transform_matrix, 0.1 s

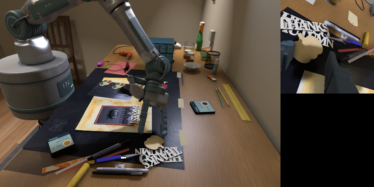R 620 -340 783, -12 -79 -60, -96 -5 26, 61. Camera 673 -793 1196, -12 85 -51, 99 14 0
matrix: 0.236 -0.964 -0.120 0.620 -0.609 -0.050 -0.792 -0.340 0.758 0.260 -0.599 0.783; gripper: 0.061

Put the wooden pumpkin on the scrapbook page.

matrix: 0.239 -0.962 -0.132 0.619 -0.605 -0.041 -0.795 -0.352 0.760 0.270 -0.592 0.782
